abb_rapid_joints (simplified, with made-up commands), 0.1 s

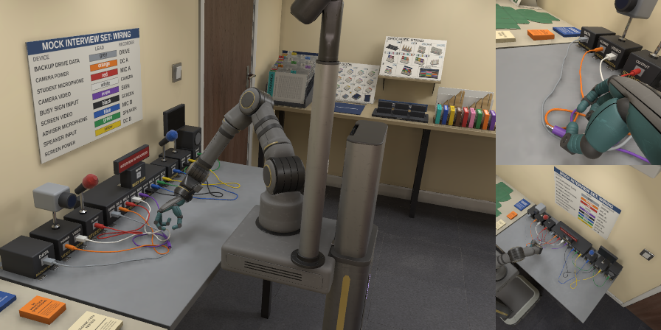R joints 52 48 35 117 44 34 -87, 415 38 53, -30 46 -84, 84 54 0, 9, tips 14 24 90, 14 55 92, 5 36 62. Torso joints 577. Base. Camera -249 1216 806, 30 -88 -36, -94 -34 4
MoveAbsJ [52.2,47.5,35.3,116.9,43.9,33.6,-86.6], v10, fine, tool0;
g_MoveTo 9.4;
Set_thumb [14.5,23.8,90.4];
Set_index [14.4,55.1,91.8];
Set_middle [5.2,36.5,62.1];
Set_torso [577.2];
Set_base [0.0,0.0,0.0];

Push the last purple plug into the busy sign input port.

MoveAbsJ [51.9,52.9,35.4,117.3,44.1,29.6,-90.6], v300, fine, tool0;
g_MoveTo 9.2;
Set_thumb [14.5,23.9,90.7];
Set_index [14.1,55.2,91.8];
Set_middle [5.2,36.5,62.2];
Set_base [0.0,-0.2,0.0];
